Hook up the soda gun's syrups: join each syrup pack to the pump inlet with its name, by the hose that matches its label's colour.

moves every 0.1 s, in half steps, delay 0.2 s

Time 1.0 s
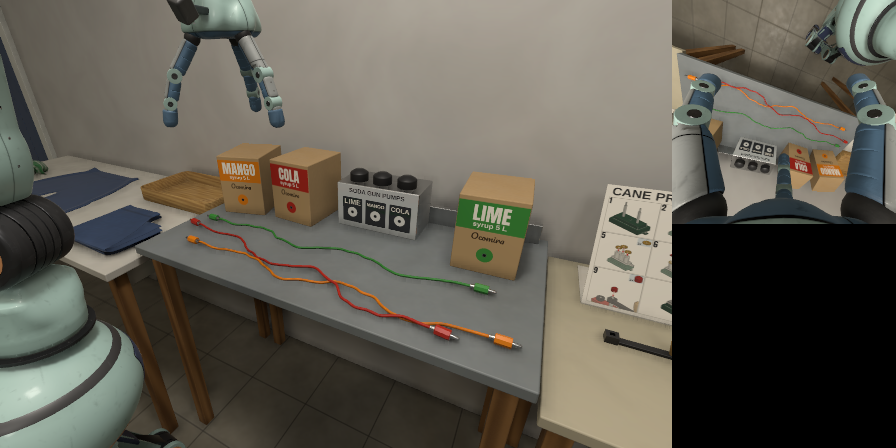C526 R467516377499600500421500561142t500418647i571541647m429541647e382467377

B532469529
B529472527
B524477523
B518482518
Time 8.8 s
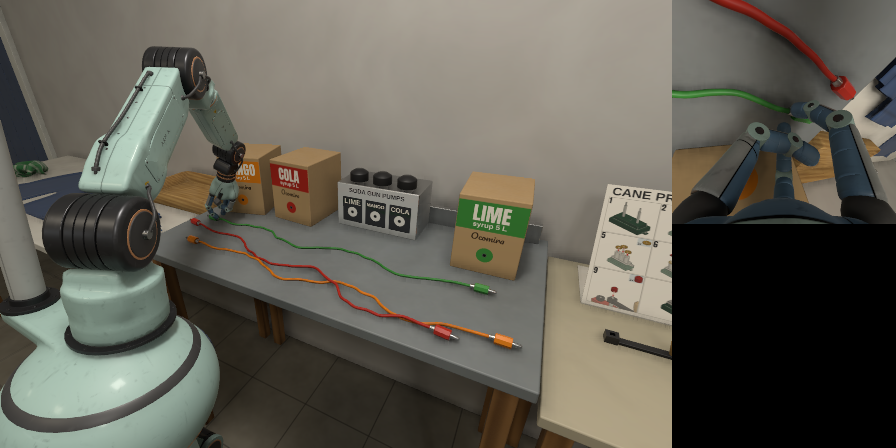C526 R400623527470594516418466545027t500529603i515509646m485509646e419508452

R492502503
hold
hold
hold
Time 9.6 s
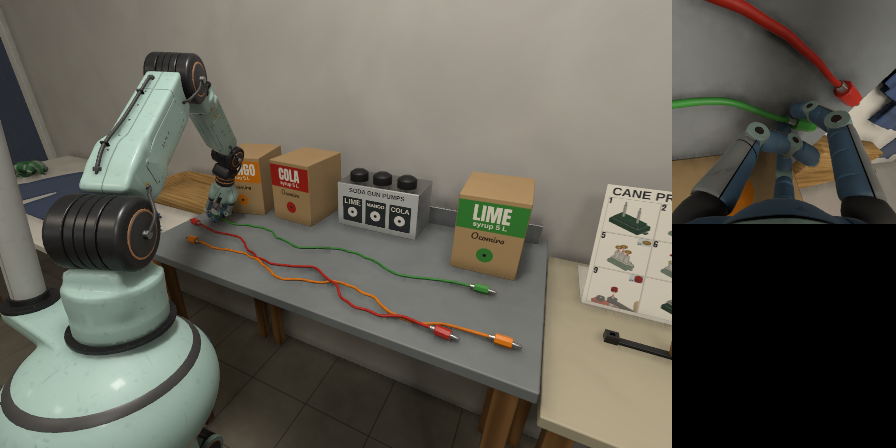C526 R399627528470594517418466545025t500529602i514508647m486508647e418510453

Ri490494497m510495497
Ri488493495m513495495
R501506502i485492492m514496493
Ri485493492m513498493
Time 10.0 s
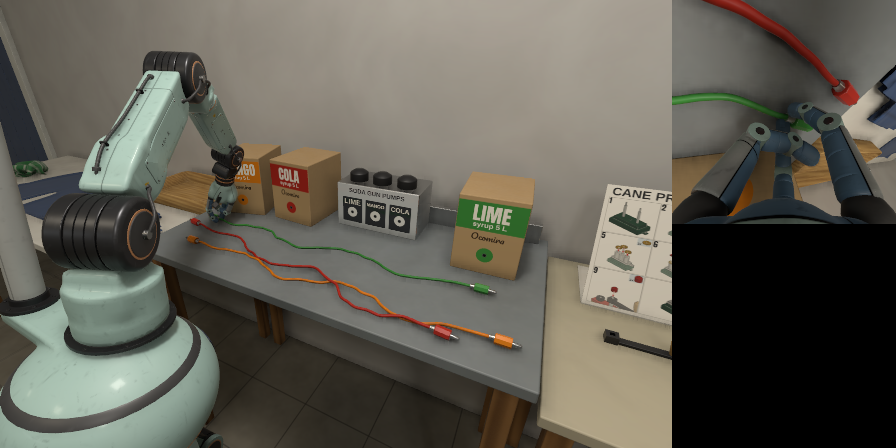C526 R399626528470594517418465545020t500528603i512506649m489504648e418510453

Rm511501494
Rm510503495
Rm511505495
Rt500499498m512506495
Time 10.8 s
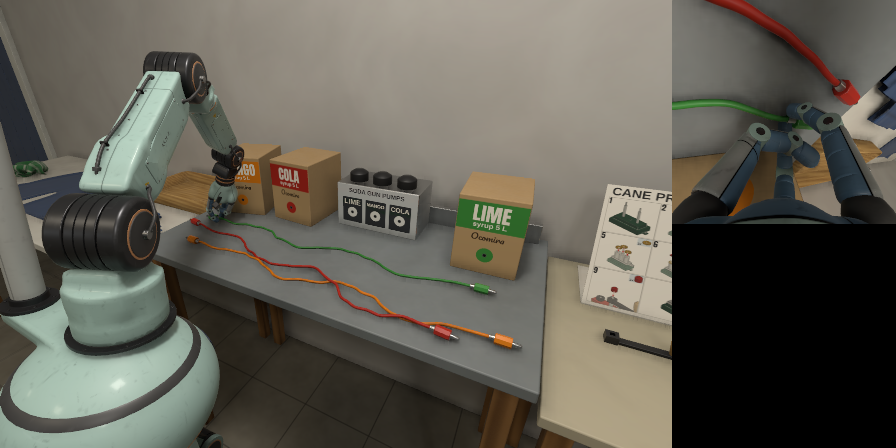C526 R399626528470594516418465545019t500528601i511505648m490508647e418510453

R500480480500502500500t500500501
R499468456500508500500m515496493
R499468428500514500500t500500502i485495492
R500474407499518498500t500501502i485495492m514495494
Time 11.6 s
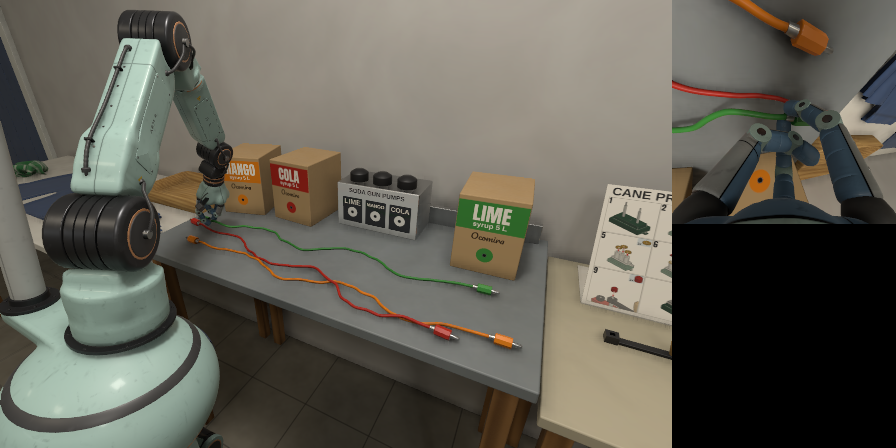C526 R400618505473594522426465558018t500528602i513500648m492504647e418493439

R567476422497536500500
R578478434497538500500
R588480447499538498500
R594484459499538498500
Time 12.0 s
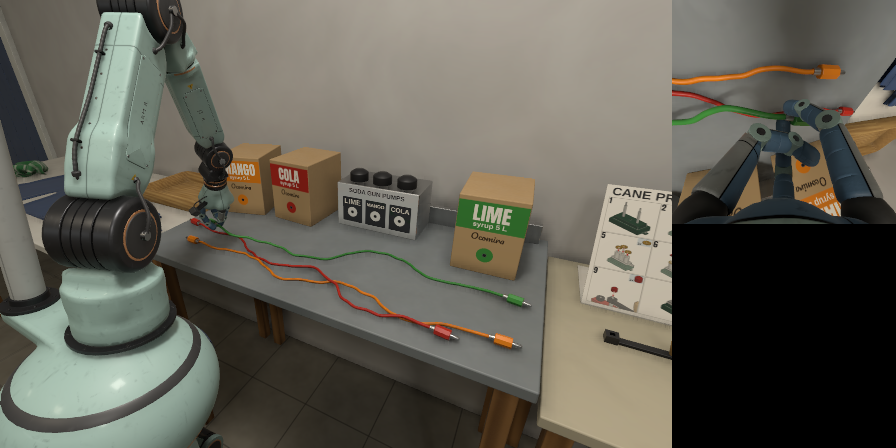C526 R413612487479594528444465575018t500529602i513500648m492504646e422482424

R599484468500538500500
R603486478500538500500
R606486488499538498500
R606486495499538498500
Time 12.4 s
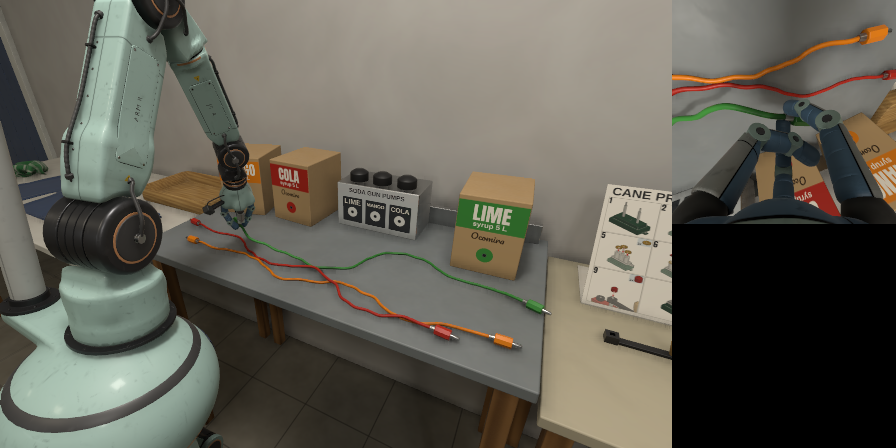C526 R431609479487594532464465587018t500529602i513500648m492504646e427477414

R607488500500538500500
R610490503500538500500
R610490507499538498500
R610492513499536498500
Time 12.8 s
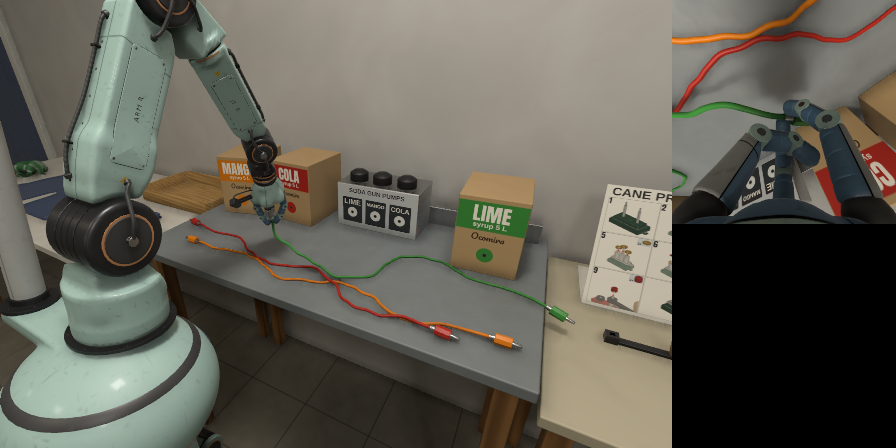C526 R454605478496594535490465593018t500529602i513500648m492504646e433477411

R608494514500536497500
R609494516502536499500
R608496517502534499500
R605500516500532497500
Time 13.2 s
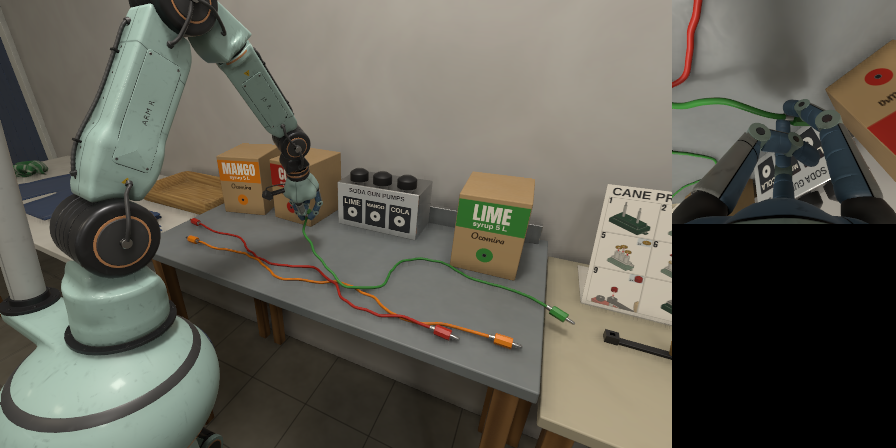C526 R482603480507594533520466592018t500529602i513500648m492503646e440480413

R594500515499530498500
R568500511500522500500
R545502506502514499500
R525500504502508499500
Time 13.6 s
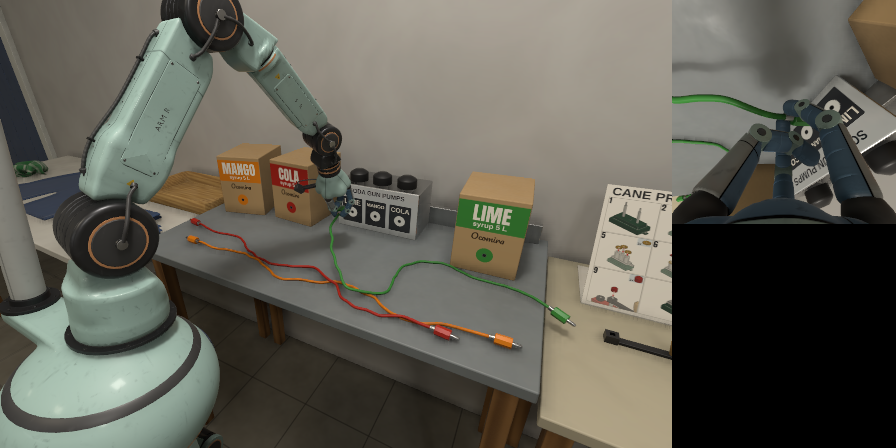C526 R504603483514594530540466585018t500529602i513500648m492503646e449486417

R512500503
R504500502500502497500
R500500500
hold
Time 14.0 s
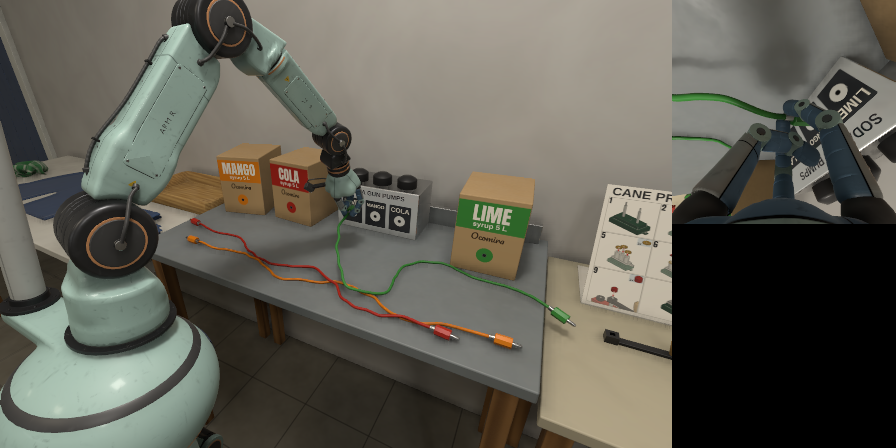C526 R509603484516594530545466583018t500529602i513500648m492503646e452488419

hold
hold
hold
R495508506500504500500
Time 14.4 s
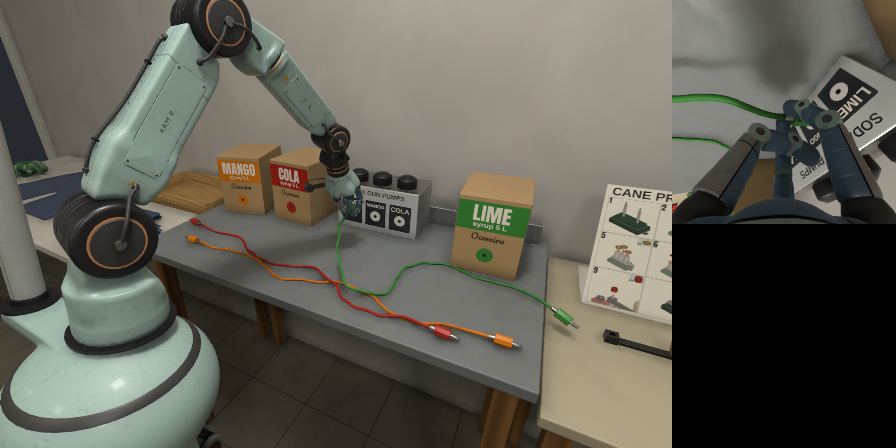C526 R509603484517594530545465582018t500529602i513500648m492503646e452488419

R488516517500506500500
R476530528500512500500
R472540536501516502500
R472542539501516502500
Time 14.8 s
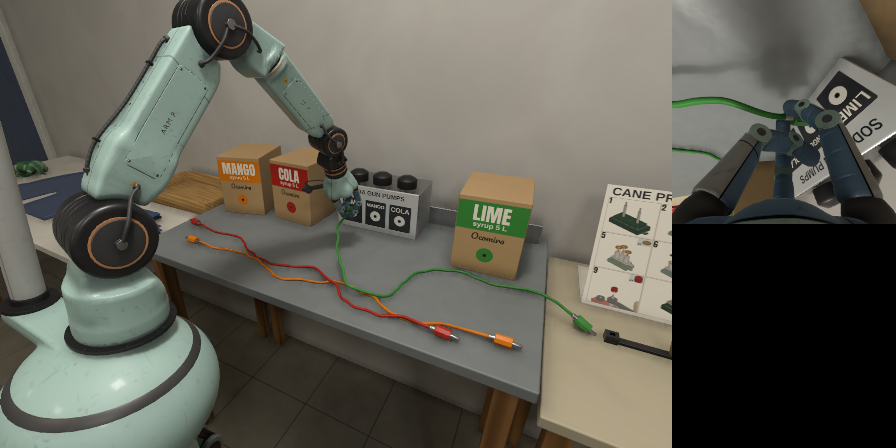C526 R507606487518594530548465581018t500529602i513500648m492503646e452489420

R478536537500512500500
R486524525500508500500
R494512515
R498506507
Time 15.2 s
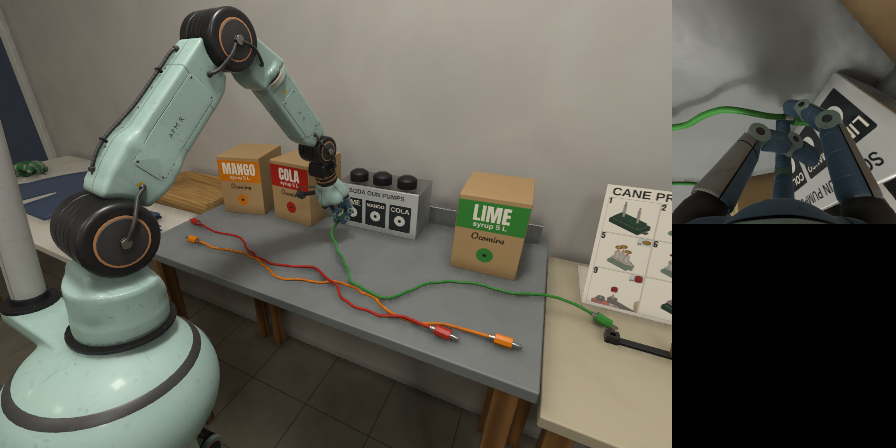C526 R502614494521594527556466575018t500529602i513500648m492503646e451494427

hold
R500500500
hold
hold
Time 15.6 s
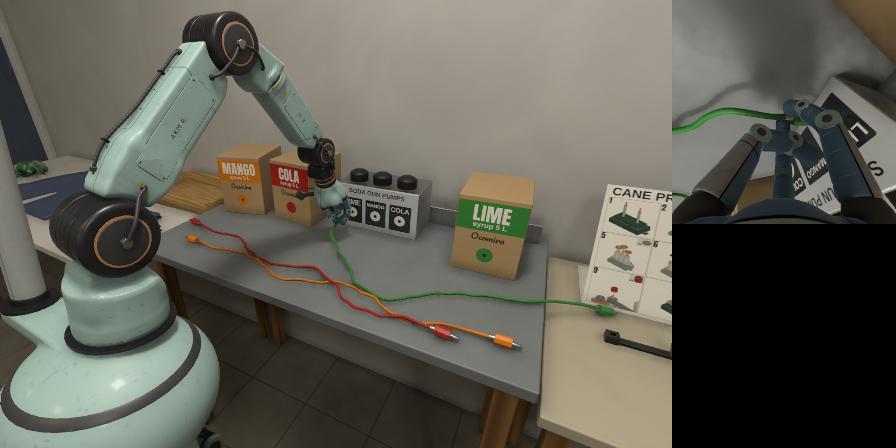C526 R501615496521594527557466575018t500529602i513500648m492503646e451495429

hold
R506500505
R513500510
R516500515
R519500518
R516500518
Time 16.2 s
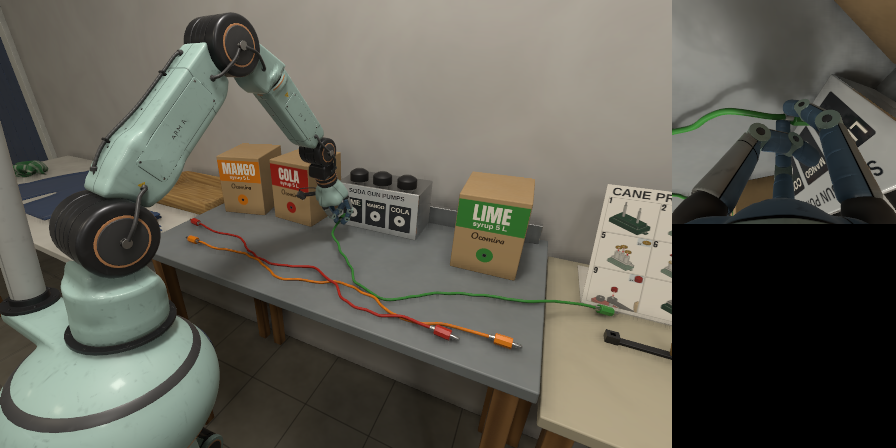C526 R503615497521594527557466575018t500529602i513500648m492503646e452496430

R512500516
R507498512
R506500511
hold
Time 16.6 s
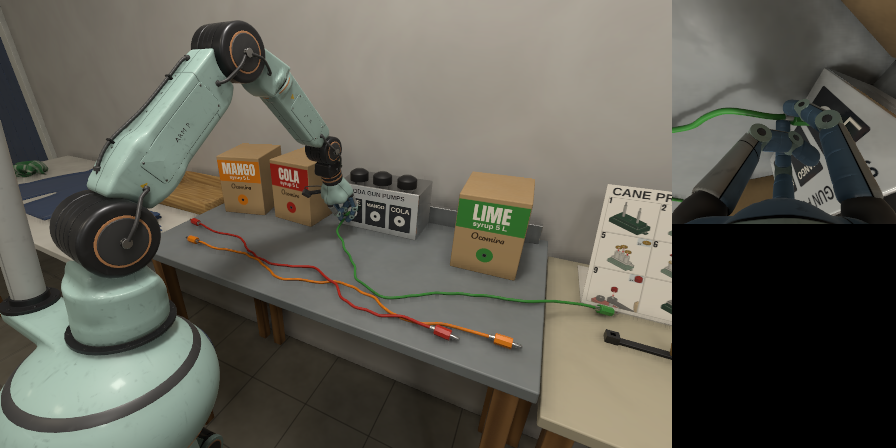C526 R506615500521594527557466575018t500529602i513500648m492503646e454499432

hold
hold
R496498501
R493496500500498500500
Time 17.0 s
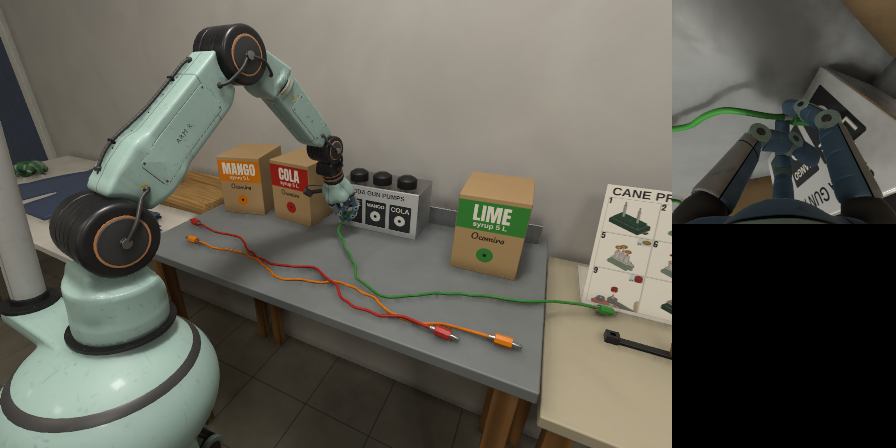C526 R507615502521594527557466575017t500529602i513499647m492502646e454500432

R494496499500488500500
R497498500500480500500
R502498506500482500500
R507500512500486500500
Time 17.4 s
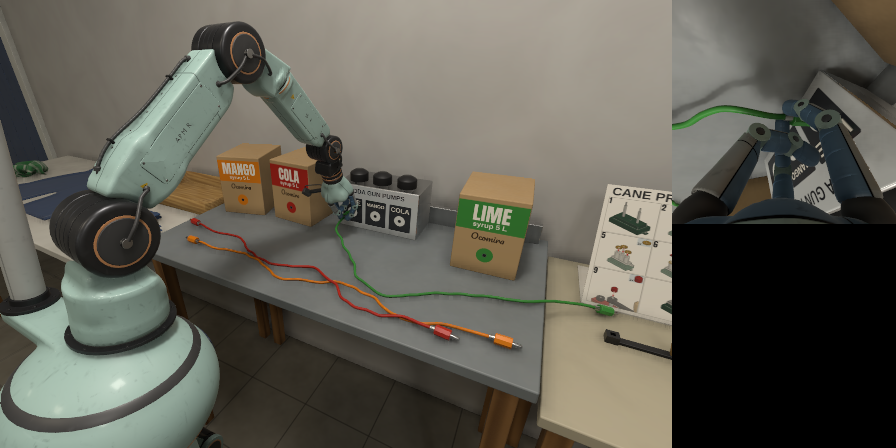C526 R506615502519594529552466578017t500529602i513499647m491502646e454499432

R509500516500492500500
R510498520
R511498522t500499498m501509502
R511498522m500515503
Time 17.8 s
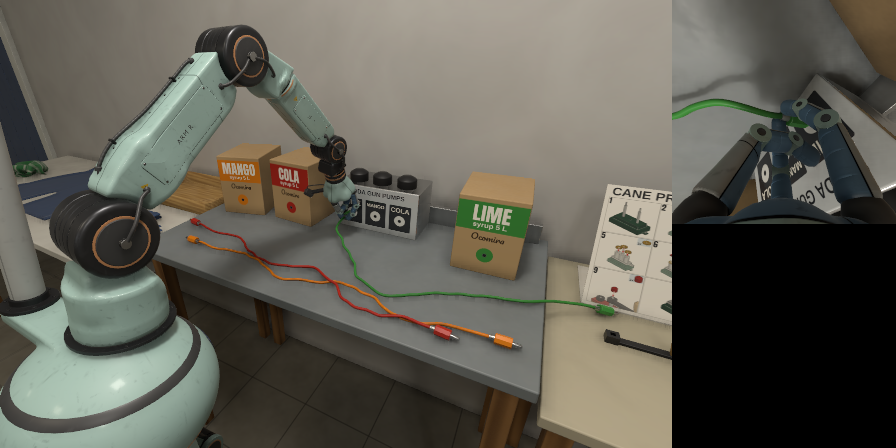C526 R506614504516594530546466582018t500529602i512496646m491497645e455500432

R508500514t500500499m497517504
Rt500500501m497517504
Rm498517505
Rt500500502m499516505
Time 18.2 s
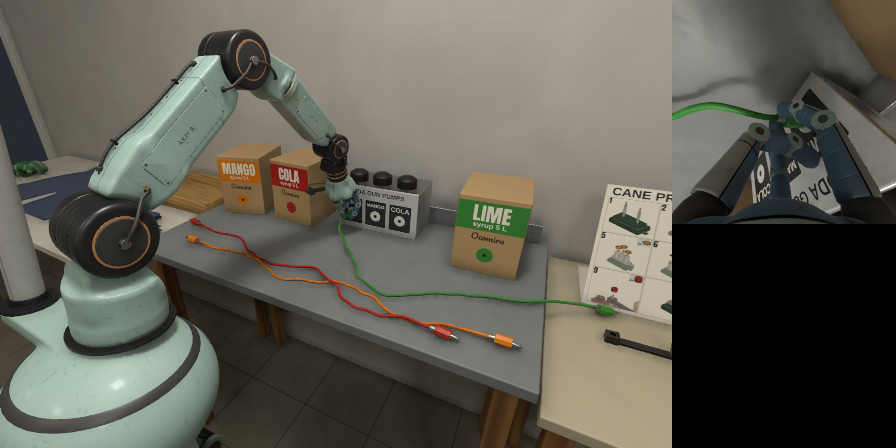C526 R507614505516594530546466582019t500528600i509495645m487496646e456502433

hold
R503500500
R497500490
R495502486
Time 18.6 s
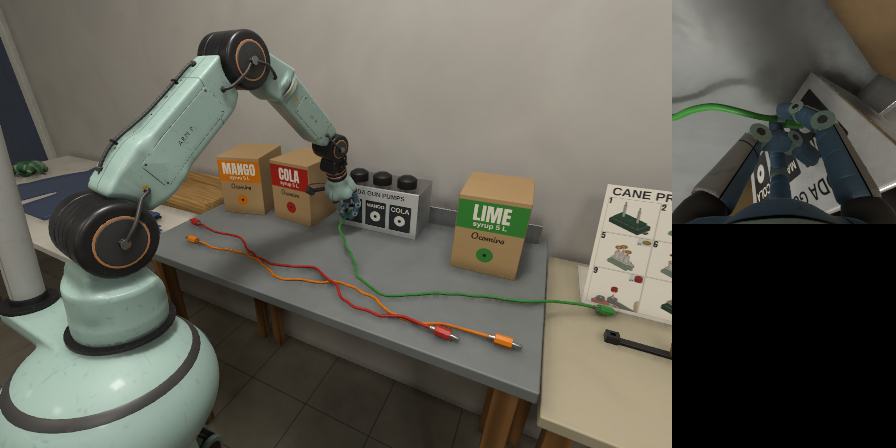C526 R507614506516594530546466582019t500528603i507495644m485497647e456502433

R496500488t500500497m509505497
R498500491t500500498m515504494
Rm516502494
Rt500500501
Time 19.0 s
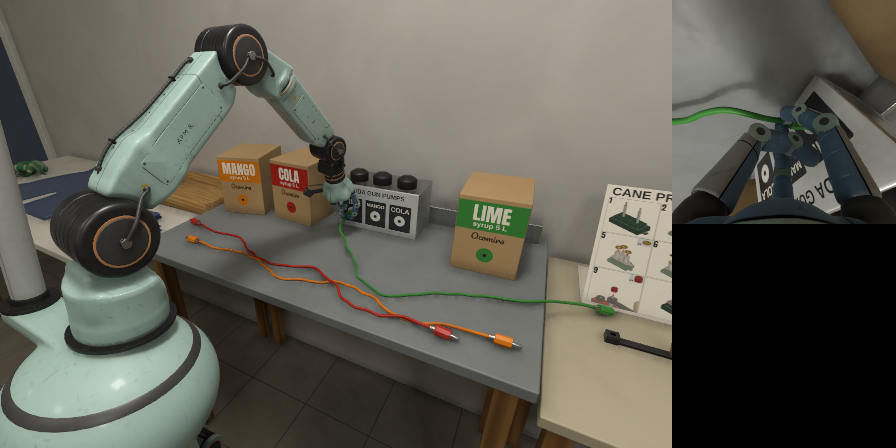C526 R506614503517594530545465582018t500528601i506500645m484506649e455500432

Ri491499495m513499494
Rt500500501m513498494
hold
Rt500499498i508505501m496502498
Ri507504500m493505499
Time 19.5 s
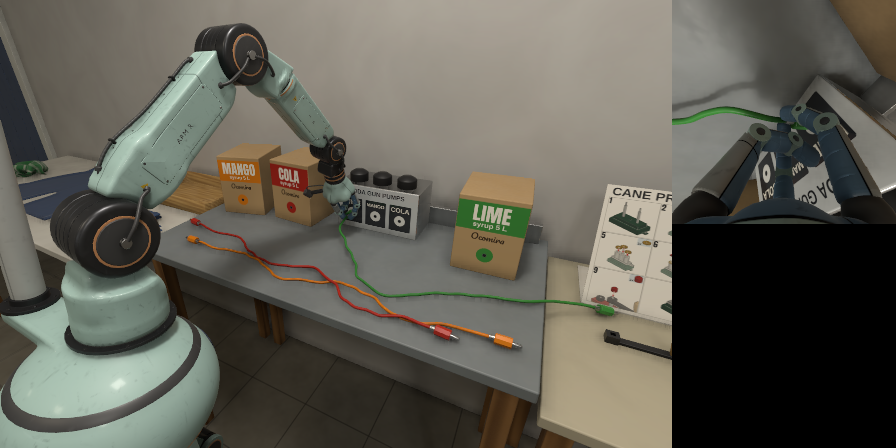C526 R506615503517594530546466582017t500528602i506500645m486508649e455500432

Ri507504500
Ri508506501m498502499
Ri504505502m503498499
Rt500500501m504497499
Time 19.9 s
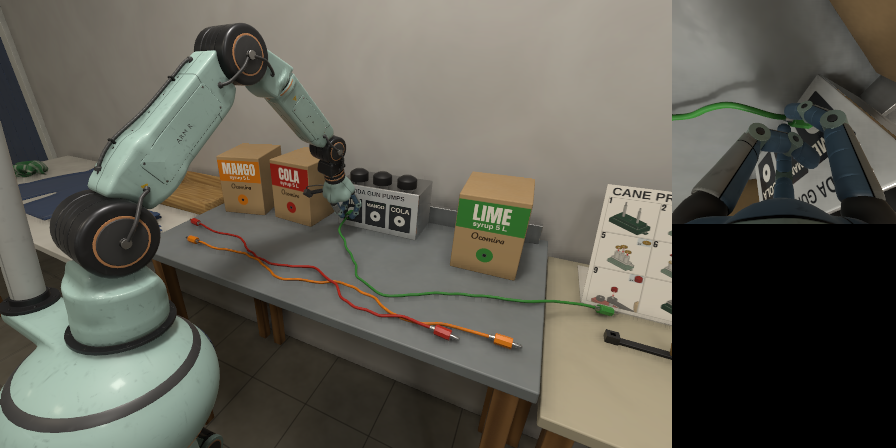C526 R506614503517594530545465582025t500528600i512503645m481511647e455500432

Rt500501501i499502501
Rt500501502
Rt500501502
hold
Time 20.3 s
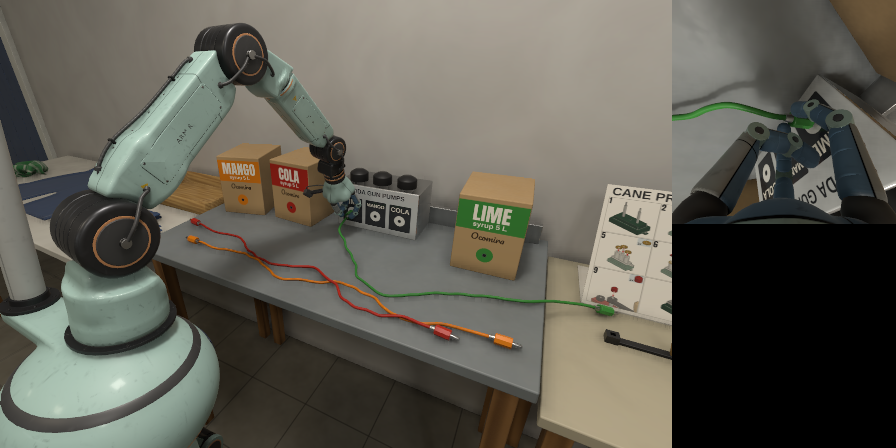C526 R506615503517594530545466582027t500528602i515509646m484509646e455500432

hold
R496500495
R494502489
hold
R500500500
hold
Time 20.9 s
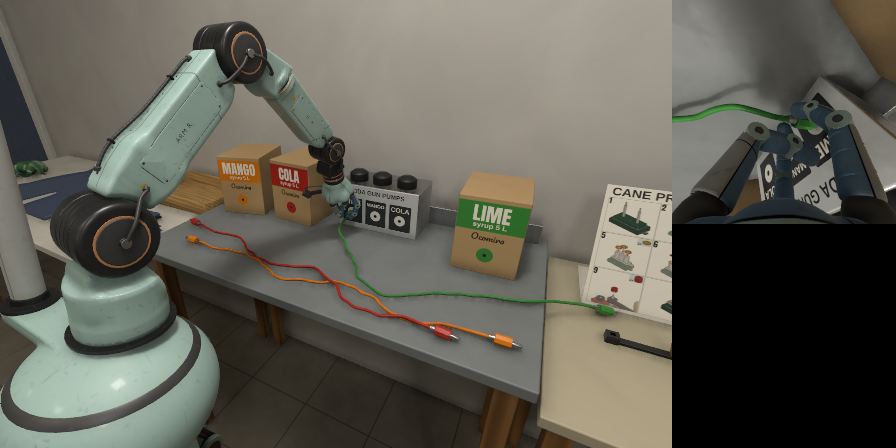C526 R505615502517594530545466582027t500529602i515509646m484509646e454499431

hold
hold
Ri493496500m507496500
hold
hold
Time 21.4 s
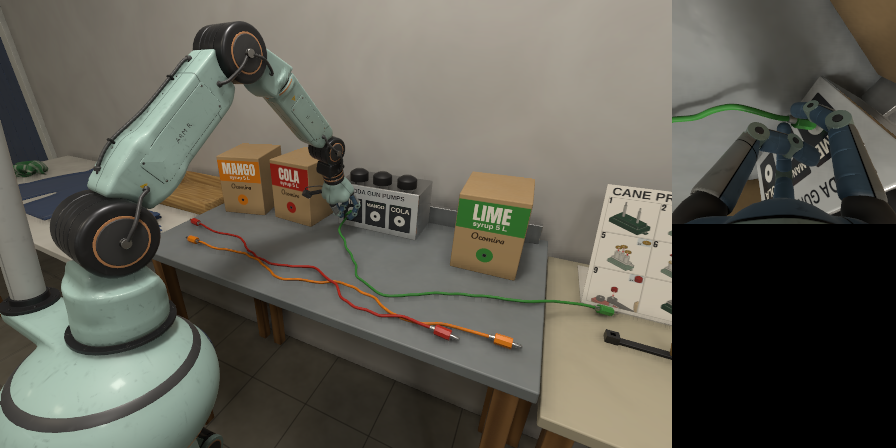C526 R505615502517594530545466582027t500529602i515509646m484509646e454499431

Rm505497500
Rm506497499
Ri498500500m508496498
Ri497500500m508496497
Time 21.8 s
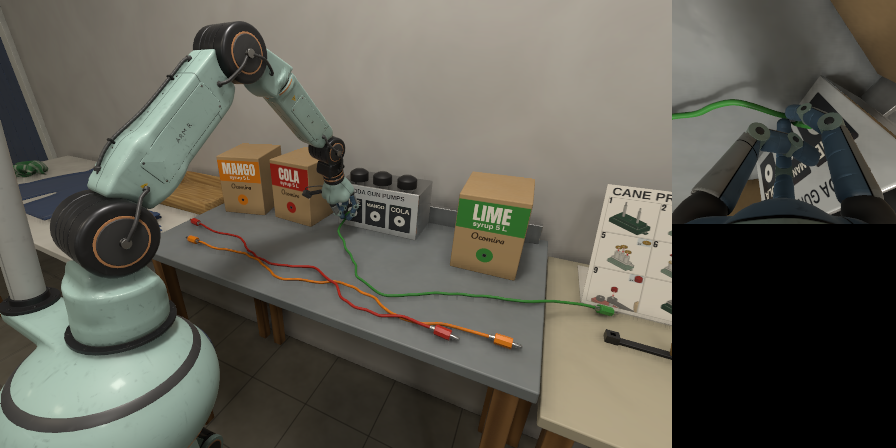C526 R505615502517594530545465582018t500529603i509505647m490506648e454499431

Rt500499498i496500499m508496495
Rt500499497i495500498m506497495
Ri494501497m503498496
Ri493501497m502499497
Ri493501496
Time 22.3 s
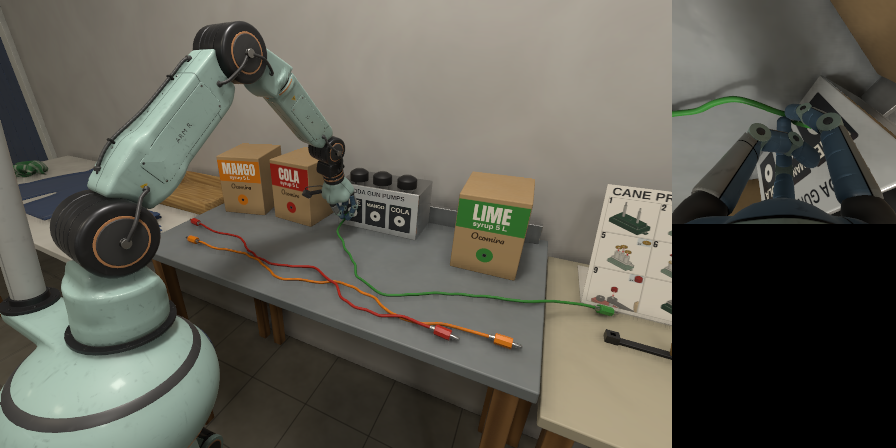C526 R505615502517594530545465582016t500528600i509505647m492504647e454499431

Rt500500501i506503500m494503500
Rt500500502i508503500m493505500
Ri508503499m492505500
Rt500501502i505502501m497502501
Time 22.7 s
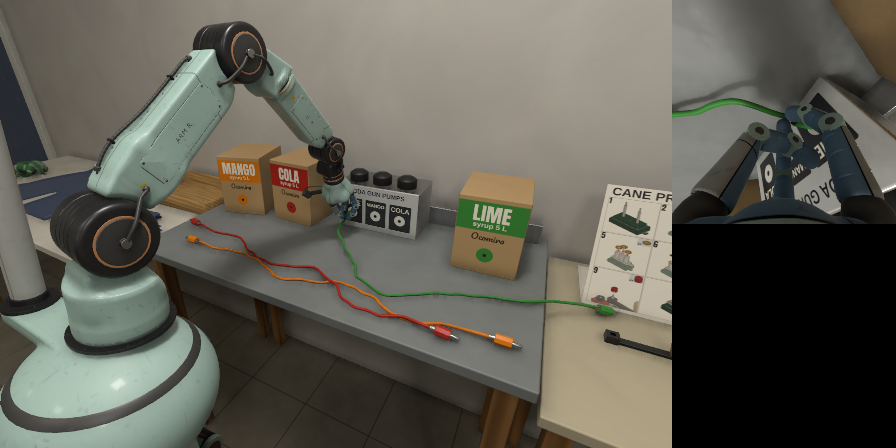C526 R505615502517594530545466582017t500528600i509505646m489505646e454499431

Ri501501501m500500501
Rt500500498m502499500
hold
Ri499500500
hold
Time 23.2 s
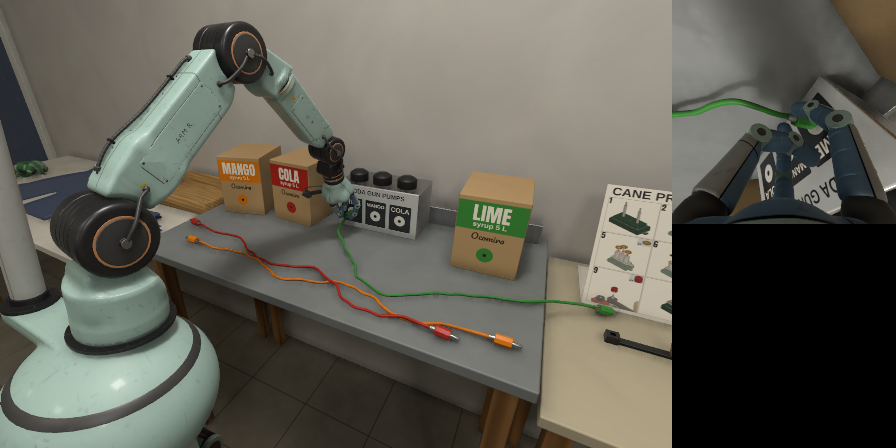C526 R505615501517594530545466582027t500529602i516509647m484509647e454499431

hold
R502504499t500500501
R502506499
R501508502t500500502
R501508502
hold
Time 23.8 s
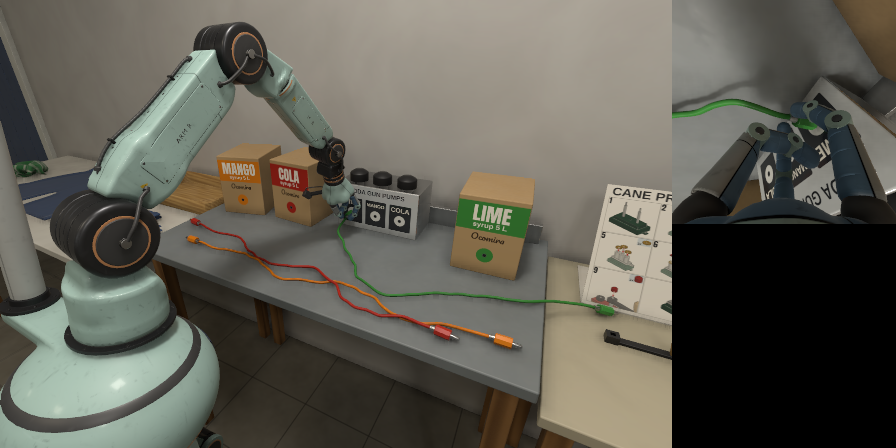C526 R505615501517594530545465582026t500528601i515508647m485509646e455499431

hold
hold
hold
Ri493496500m507496500
hold
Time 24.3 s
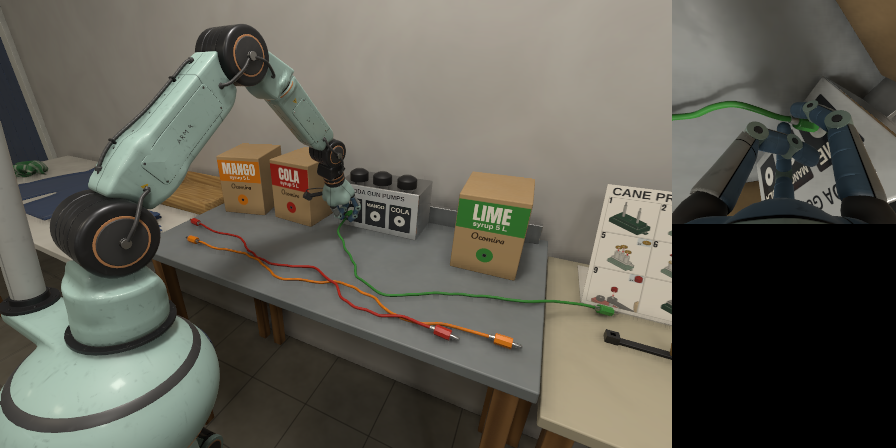C526 R506616502517594530545465582026t500528602i515508647m485509646e455500432

hold
Ri494497498m505498499
Ri492497497m507497498
Ri490496495m509496497
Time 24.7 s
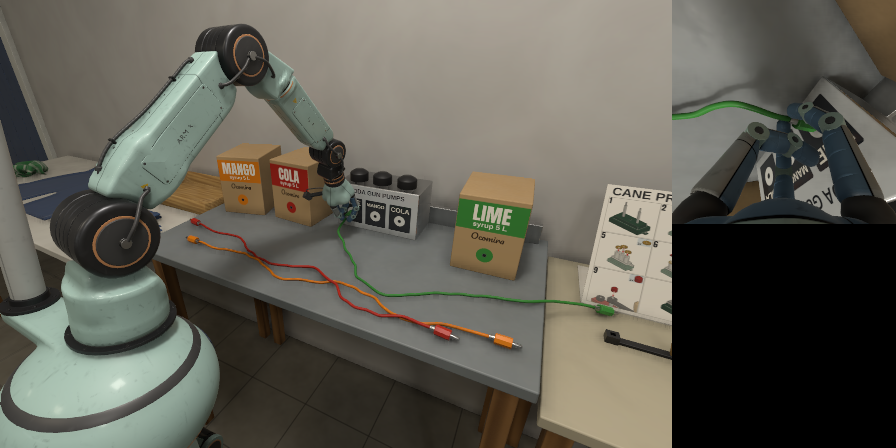C526 R506616502517594530545465582020t500528602i512506648m489506647e455500432

Rt500500499i487495494m511496496
Rt500500498i485495492m513496494
Ri483495491m514496493
hold
hold
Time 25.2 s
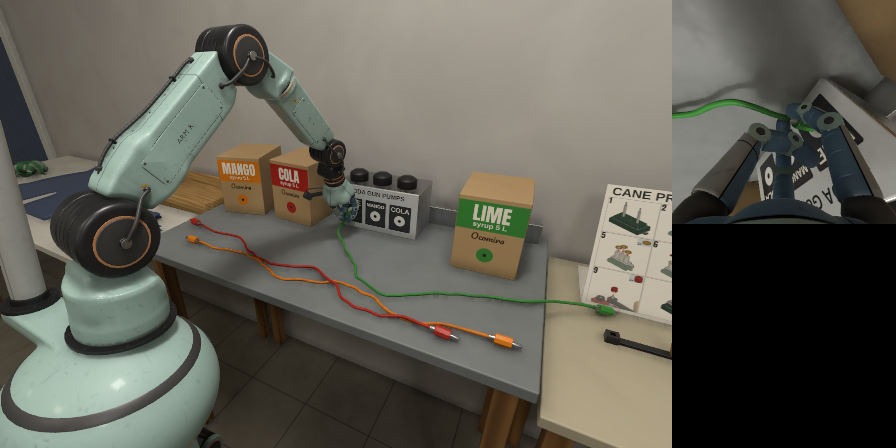C526 R506616502517594530545465582018t500528600i511505648m490505648e455500432

R500496503t500500502i496500498m503500498
R502494506i494500497m504501497
R504492512i492500496m506501496
R508490517i489501495m508502495
R510492520i488503495m511504496
